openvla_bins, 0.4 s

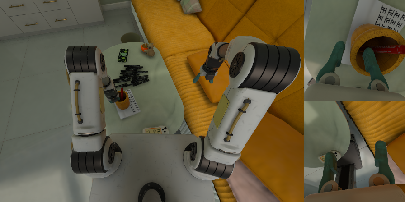R 273 -108 709, 0 49 87, 100 1 -1, 72. L -244 -10 868, -8 34 94, 88 -42 23, 34. Camera 1313, 0 -49 -87

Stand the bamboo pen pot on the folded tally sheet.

128 128 128 128 128 128 255 131 100 69 128 128 128 255
